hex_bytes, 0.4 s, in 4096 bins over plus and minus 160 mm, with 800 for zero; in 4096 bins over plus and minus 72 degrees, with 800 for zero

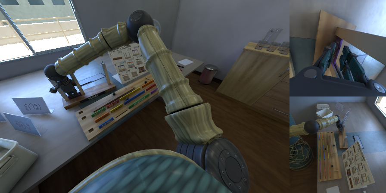R -518 469 521, -25 91 32, -56 -41 72, 24. Camera 545, 0 69 72, 100 0 0

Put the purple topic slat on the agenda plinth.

7FF83674F800800800C97
